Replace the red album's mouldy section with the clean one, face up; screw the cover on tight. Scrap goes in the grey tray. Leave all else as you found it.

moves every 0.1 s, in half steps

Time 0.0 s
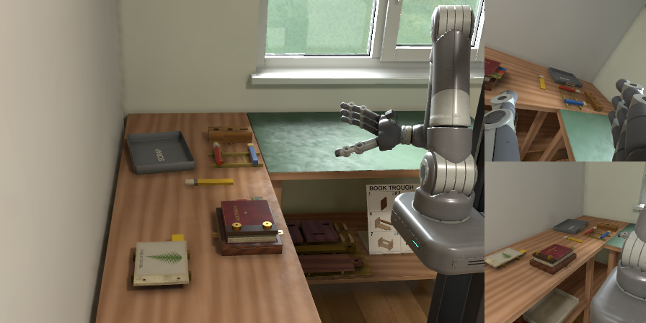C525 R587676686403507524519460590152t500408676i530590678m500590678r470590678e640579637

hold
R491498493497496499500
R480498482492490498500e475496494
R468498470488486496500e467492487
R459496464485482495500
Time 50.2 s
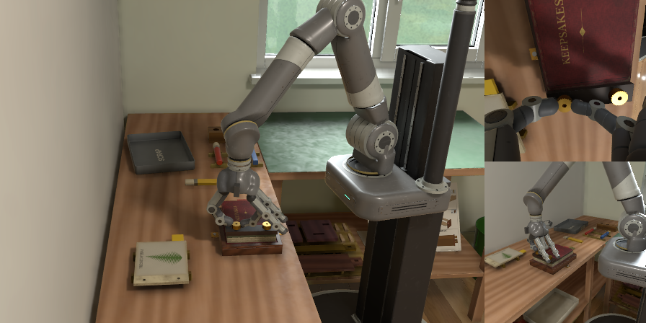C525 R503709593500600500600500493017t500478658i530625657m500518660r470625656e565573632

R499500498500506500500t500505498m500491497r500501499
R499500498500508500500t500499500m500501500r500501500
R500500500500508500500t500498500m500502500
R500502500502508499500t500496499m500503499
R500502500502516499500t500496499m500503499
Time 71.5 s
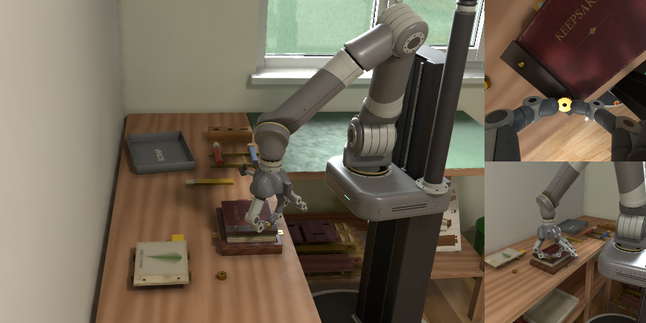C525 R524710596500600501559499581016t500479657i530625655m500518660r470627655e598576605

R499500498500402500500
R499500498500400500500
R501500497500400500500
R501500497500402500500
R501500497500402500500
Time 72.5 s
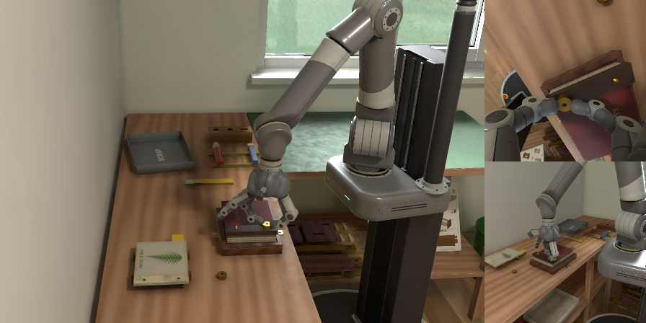C525 R523710596499600500404500527016t500479657i530625655m500518660r470627655e586570624

R503500498500400500500
R503500498500400500500
R502500499500402500500
R502500499500402500500
R503500501500402500500
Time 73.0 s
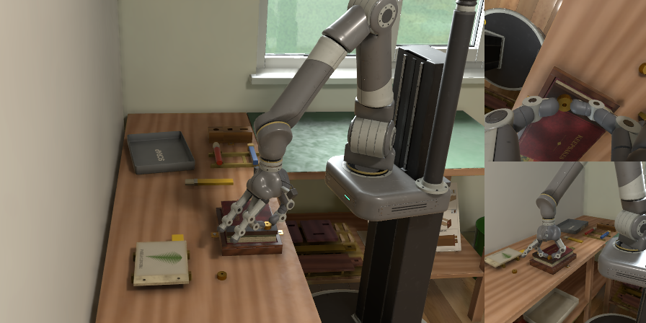C525 R523710595499600499423499436016t500479657i530625655m500518660r470627655e584569628

R503500501502402499500
R501500502502402499500e497500499
R500500500500402500500
R500500500500402500500
R498500501500402500500
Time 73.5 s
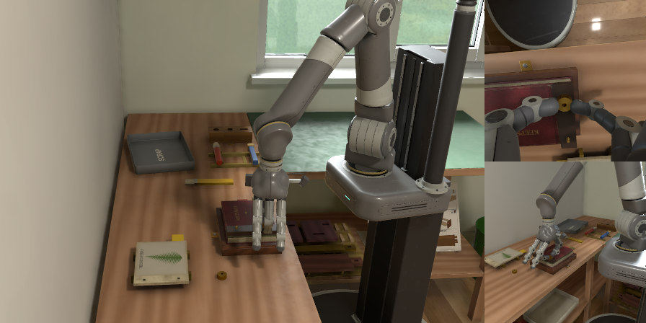C525 R524710595500600500508500400016t500479657i530625655m500518660r470627655e583569629

R498500501500402500500
R498500501500402500500
R498500501500402500500
R498500501500402500500
R498500501500402500500
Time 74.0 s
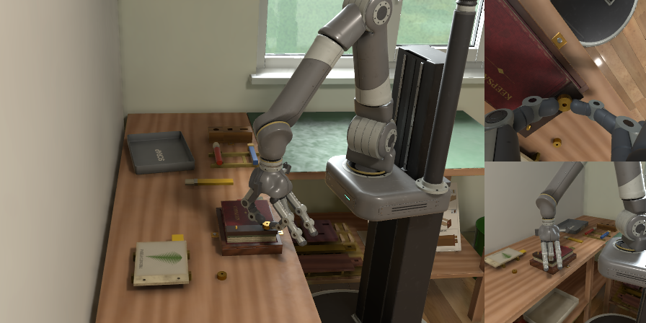C525 R524710595501600500586499449016t500479657i530625655m500518660r470627655e581569631

R498500501500400500500
R498500501500408500500
R497500499501444502500
hold
hold
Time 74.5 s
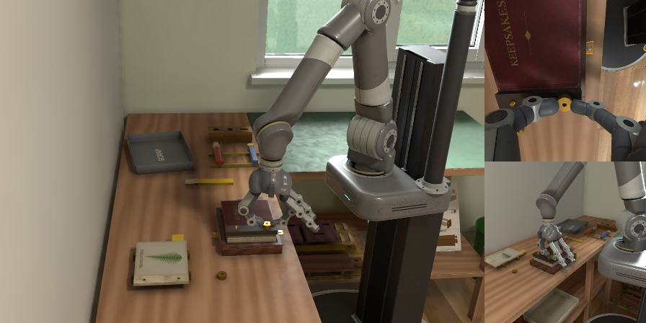C525 R524710595500600500600500502016t500479657i530625655m500518660r470627655e581569632

R497500499500504500500t500513493i500500501m500477487
R497500499500508500500t500504498m500491497
R499500498500508500500t500499500i500499500m500501500
R499500498500510500500t500498500i500500499m500502500
R499502498500518500500t500497500i500500499m500503500
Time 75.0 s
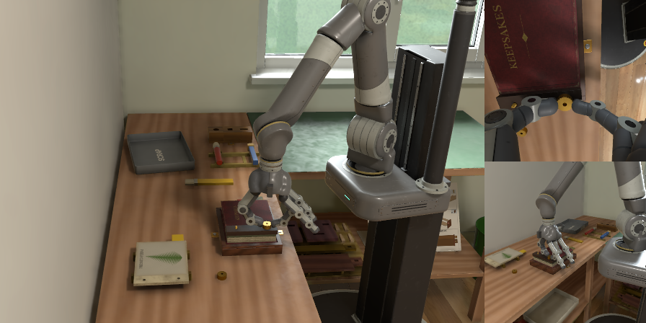C525 R524710595500600501600500494020t500477657i530625656m500520661r470627655e581569632

R500502500500528500500t500496500m500503500
R500500500500556500500t500491500i500501500m500508499r500499501
R500500500498586501500t500494500i500500501e505500490
R500500500498596501500t500497501m500505500r500498501
R500500500499596498500m500501500r500499501
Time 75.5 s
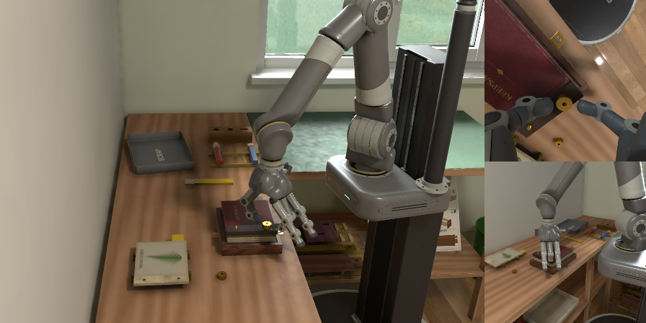C525 R524710595500600500573500432034t500470658i530625656m500528660r470625657e582568631

R501500502499598498500
R500500500500598500500
R501500502500598500500
R501500502500598500500
R498500501500598500500
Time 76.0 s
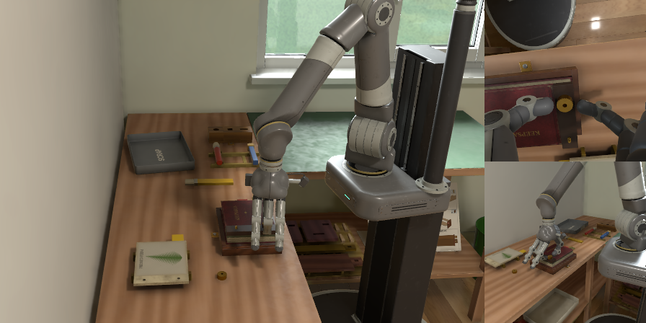C525 R524710595500600500487500401033t500471658i530625657m500527660r470625656e582569629

R500500500500598500500e509502488
R502500499500596500500
R502500499500596500500
R498500501500598500500
R500500500500598500500
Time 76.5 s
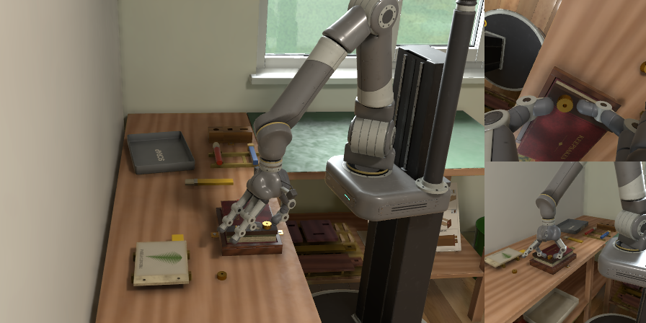C525 R523710595500600500411500454033t500471658i530625657m500527660r470625656e584569627

R502500499498598501500
R500500500498600501500
R500500500500602500500e511502484
R500500500500602500500
R500500500500602500500
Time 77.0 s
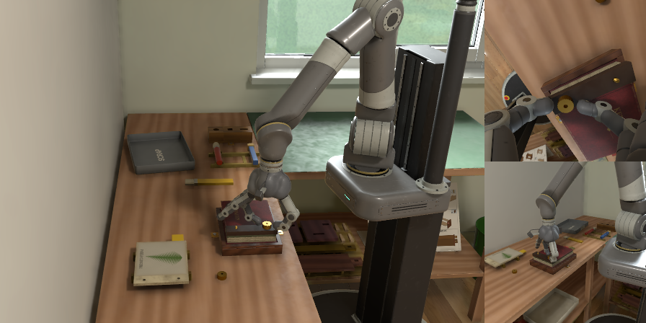C525 R524710595499600500412499548033t500471658i530625657m500527660r470625656e587569623

R501500502500602500500
R500500500500602500500e514504477
R502500499500602500500
R500500500500602500500
R498500501500600500500e520510467
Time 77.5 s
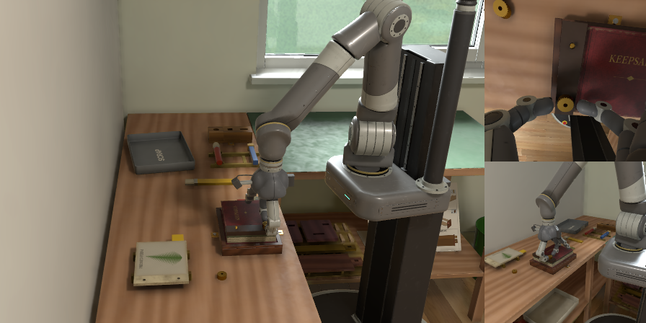C525 R524710596500600500493500600033t500471658i530625657m500527660r470625656e590571617

R500500500500602500500
R502500499500602500500
R500500500500602500500
R500500500500602500500
R500500500500600500500
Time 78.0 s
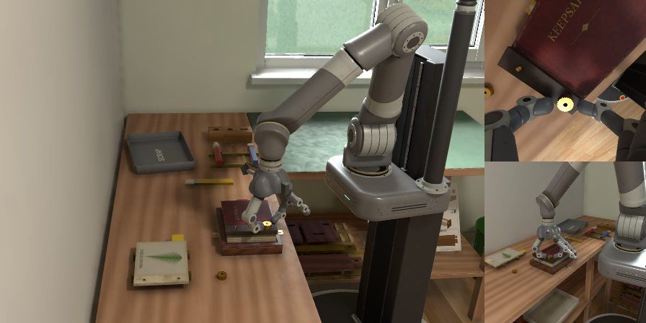C525 R524710595500600500580500560033t500471658i530625657m500527660r470625656e597576605

R500500500500600500500
R500500500500602500500
R500502500500602500500
R500502500500586500500
R499500503500544500500
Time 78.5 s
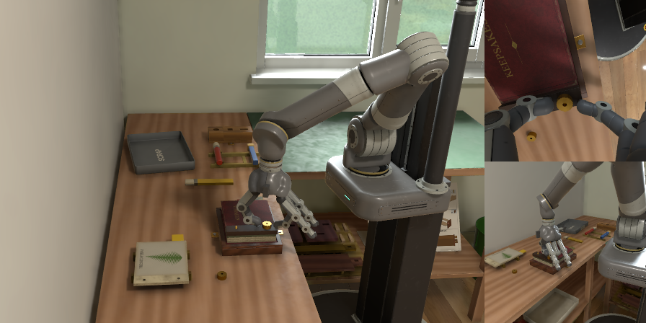C525 R524710595500600500597500476033t500471658i530625657m500527660r470625657e607588587

hold
R501500502
hold
hold
Rt500503500m500498500
Rt500506500m500495500
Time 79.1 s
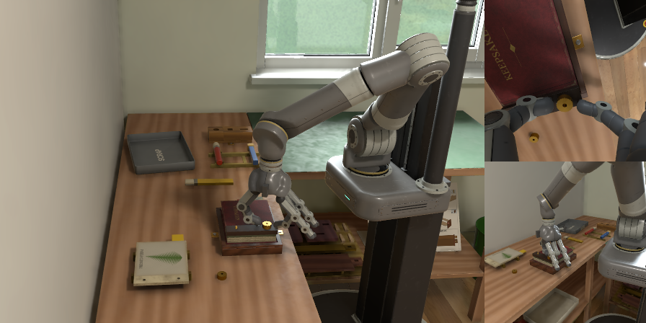C525 R524710595500600500597500475033t500471658i530625657m500527660r470625657e607589586

hold
Rm500495500
Rt500503500m500495500
Rt500497499m500495500
Rm500499500
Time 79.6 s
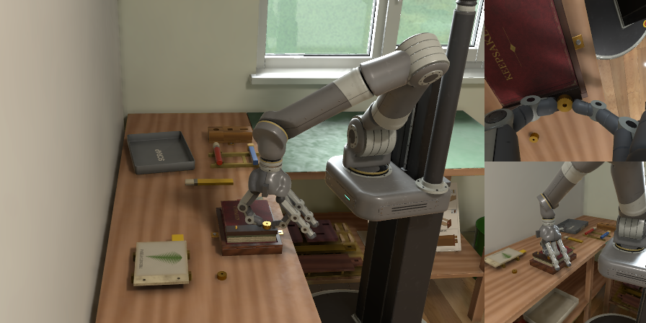C525 R524710595500600500597500476022t500475658i530625657m500520660r470625657e607589586

Rt500504497i500498502m500492496r500498502
Rt500513494i500493506m500481489r500495505
Rt500519490i500493506m500472481r500492506
Ri500492506m500474483r500492507
Rt500518491i500492506m500472482r500492506
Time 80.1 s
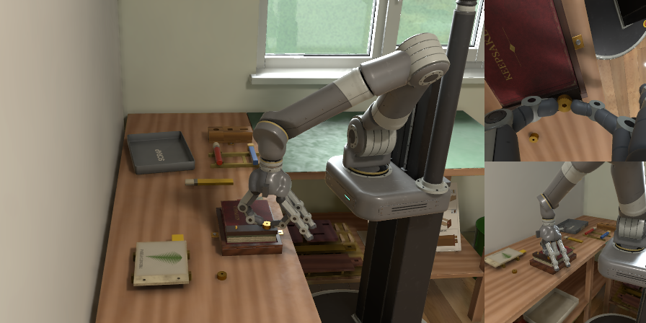C525 R524710595500600500597500476017t500478657i530616664m500518659r470618663e607589586

Ri500492506r500492506
Ri500492505r500492506
Ri500492505r500497502
Ri500506495m500471481r500507495
Ri500516488
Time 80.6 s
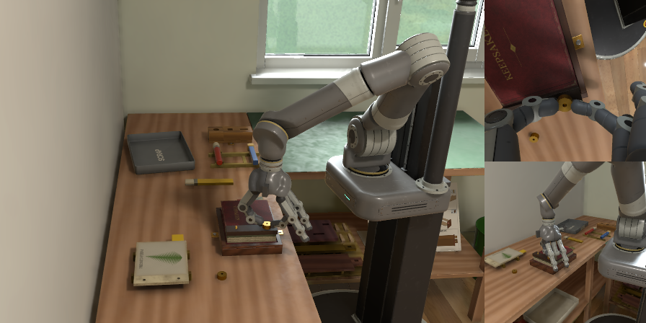C525 R524710595500600500597500476017t500478657i530611668m500519660r470611668e607589586

Ri500516488r500510493
Ri500511491r500510492
Ri500506495r500508493
Rr500506495
Rr500506494
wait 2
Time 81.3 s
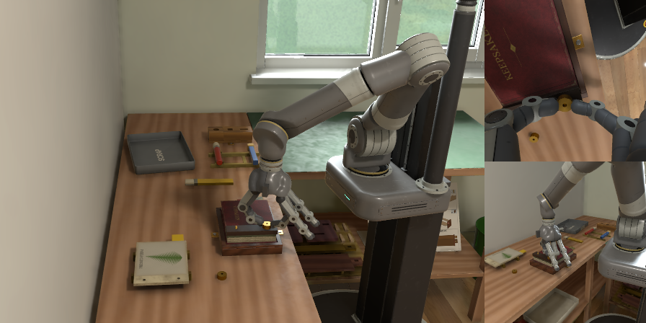C525 R524710595500600500597500476017t500478657i530627655m500519660r470621661e607589586

hold
R500500500500458500500
R500500500500416500500
R500500500499402498500e463450567
R499500498502400499500
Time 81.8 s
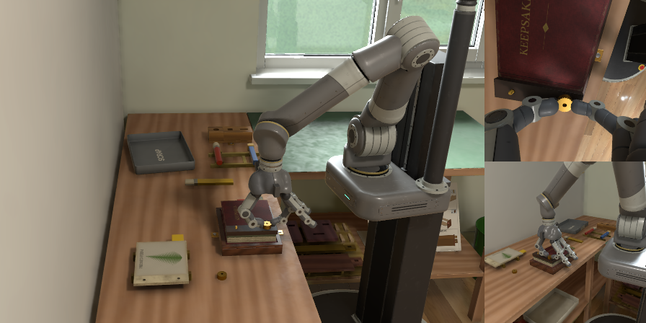C525 R524710595500600500594500535017t500478657i530627655m500518660r470620661e603581595

R499500498500400500500
R499500498500400500500
R499500498500400500500
R499500498500402500500
R501500497500402500500
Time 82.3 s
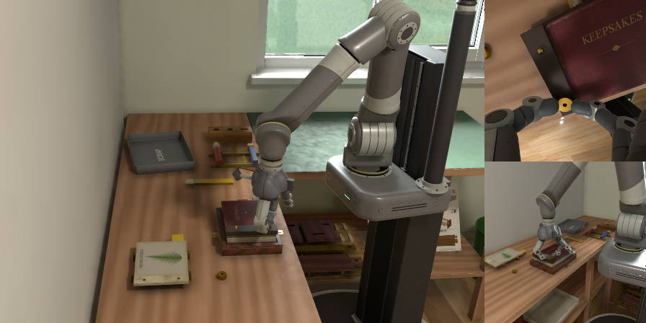C525 R524710595500600500524500597017t500479657i530627655m500519660r470620661e594573611

R500500500500402500500
R500500500500402500500
R502500499500402500500
R502500499500400500500
R502500499500400500500
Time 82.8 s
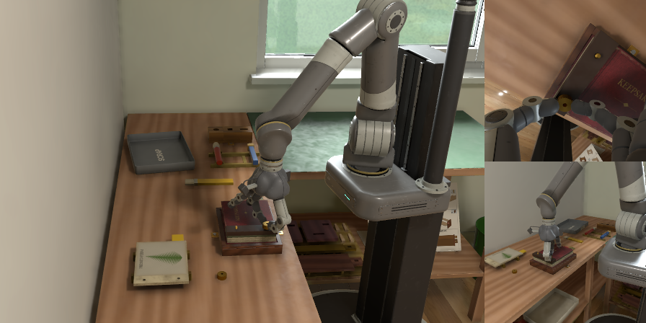C525 R524710595499600500434500575017t500479657i530627655m500519660r470620661e588570621

R502500499500402500500
R502500499500402500500
R502500499500402500500
R502500499500402500500
R502500499500402500500
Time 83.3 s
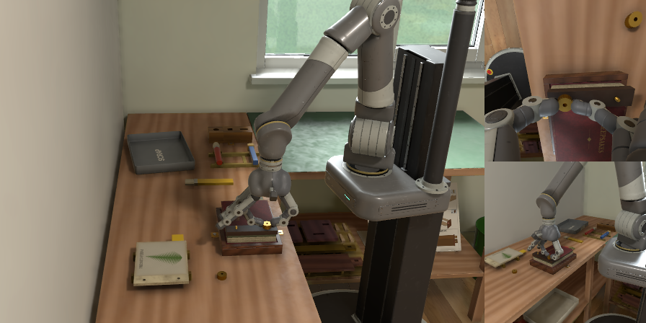C525 R523710595500600499401500489017t500479657i530627655m500519660r470620661e585569626

R502500499500402500500
R502500499500402500500
R502500499500402500500
R502500499500402500500
R501500502501402502500
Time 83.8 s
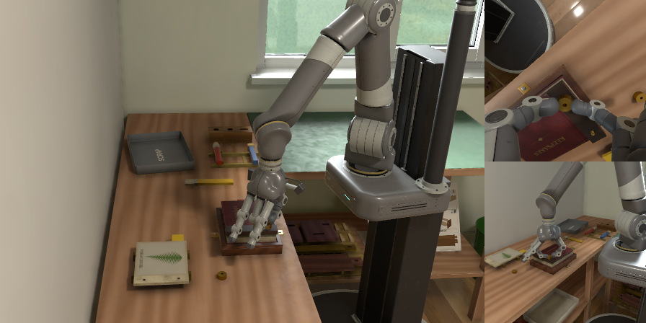C525 R524710595500600500452500412017t500479657i530627655m500519660r470620661e583569628

R501500502501402502500
R500500500500402500500e498500501
R500500500500400500500
R500500500500400500500
R498500501500402500500
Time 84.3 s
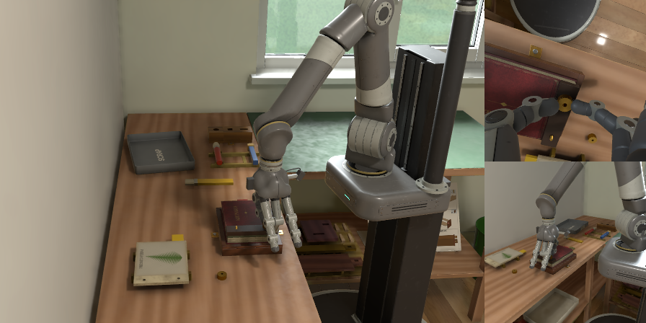C525 R524709595500600500545500411017t500479657i530627655m500519660r470620661e582569630

R498500501500402500500
R498500501500402500500
R498500501500402500500
R498500501500402500500
R498500501500408500500
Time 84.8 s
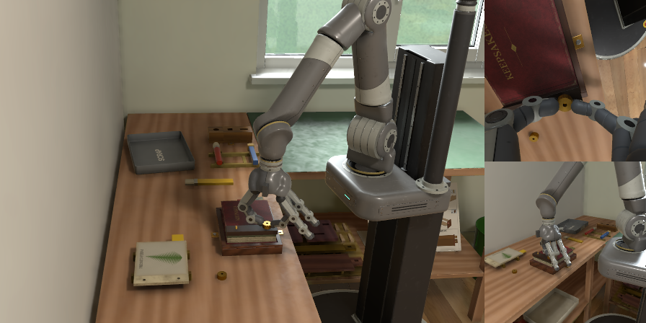C525 R524709595500600500599500485017t500479657i530627655m500519660r470620661e581568632

R498500501500444500500
R498500501500482500500
hold
hold
R498500501500504500500t500513493m500477486r500505496
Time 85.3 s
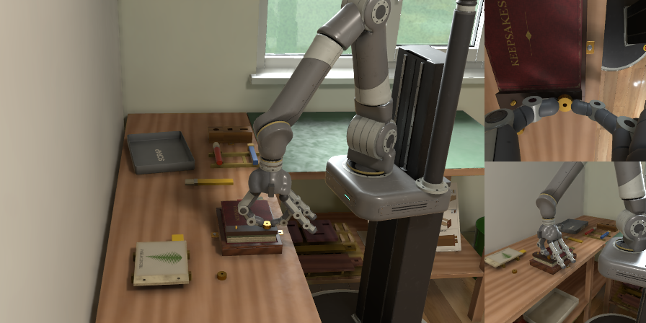C525 R524709595500600500600500502017t500479657i530627655m500519660r470620661e581568632

R498500501500508500500t500504498m500491496r500502499
R498500501500510500500t500499500m500501500r500501500
R498500501500510500500t500498500m500502500r500499501
R500500500500516500500t500496500m500503500
R500500500500530500500t500495500m500503500
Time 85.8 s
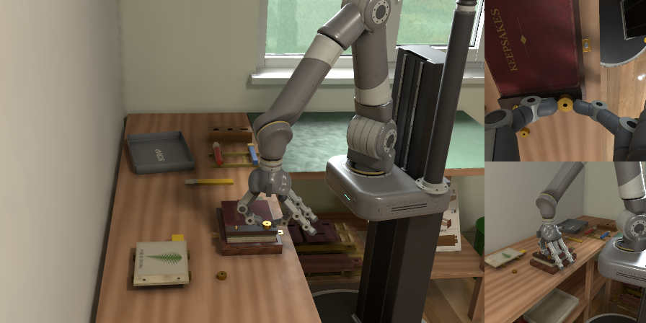C525 R524709595500600500599500489022t500476657i530627655m500522660r470621661e581568632

R500500500500558500500t500492500i500499501m500507499r500501499
R500500500499584498500t500495501m500506500r500503498e504500488
R502500499499596498500m500504500r500503497
R502500499500598500500i500499501m500501500r500503497
R498500501500598500500
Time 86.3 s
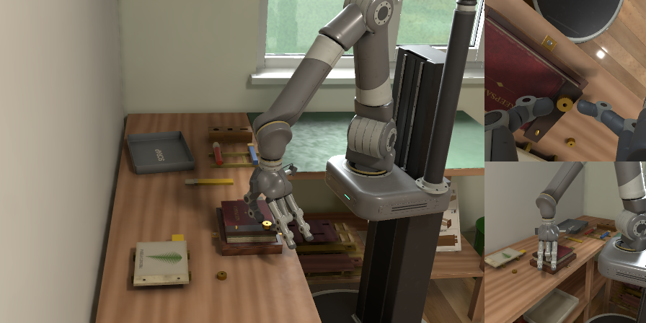C525 R524709595500600500559500419034t500470658i530625656m500528660r470623658e582568630

R500500500500596500500
R500500500500596500500r500501499
R500500500500598500500
R500500500500598500500
R501500502500598500500
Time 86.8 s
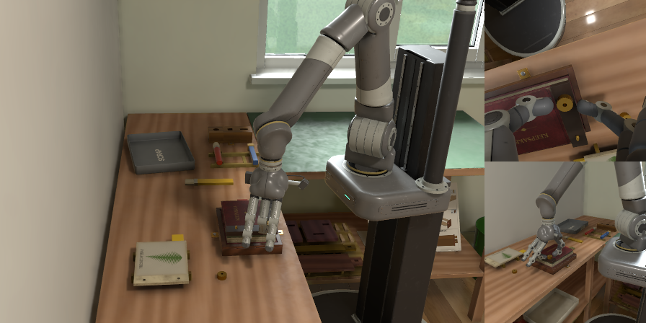C525 R524709595500600500468500405034t500470658i530625657m500528660r470625657e583569629

R501500502500598500500
R500500500500596500500e509502488
R500500500500596500500
R502500499500598500500
R500500500498600501500
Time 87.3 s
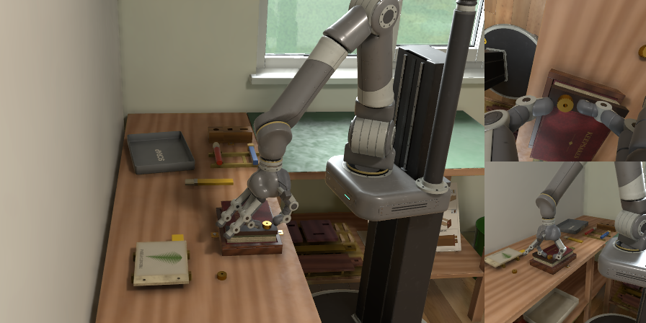C525 R524709595500600500404500471034t500470658i530625657m500528660r470625657e585569626

R500500500498600501500
R500500500500600500500
R500500500500602500500e510504482
R500500500500602500500
R503500501500602500500
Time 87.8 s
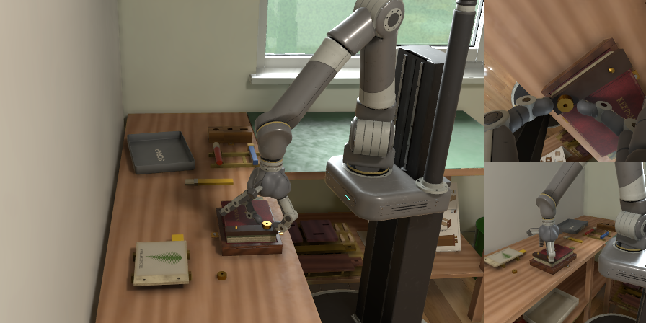C525 R524709595500600500423500564034t500470658i530625657m500528660r470625657e587569623

R500500500500602500500
R500500500500602500500
R500500500500602500500e517508471
R500500500500602500500
R500500500500602500500
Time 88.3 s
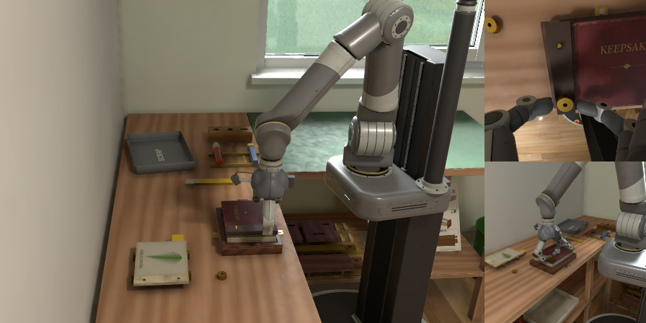C525 R524709595500600500513500599034t500470658i530625657m500528660r470625657e591571616

R500500500500602500500
R500500500500602500500
R500500500500602500500
R500500500500602500500
R500500500500600500500
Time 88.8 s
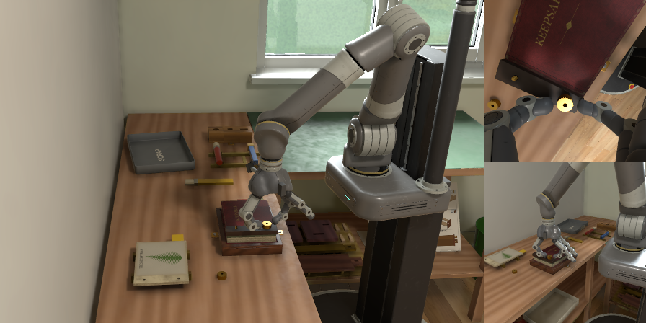C525 R524709595500600500590500543034t500470658i530625657m500528660r470625657e598576604

R500502500500602500500
R500502500500602500500
R500500500500584500500
R501500502500544500500
R499500503
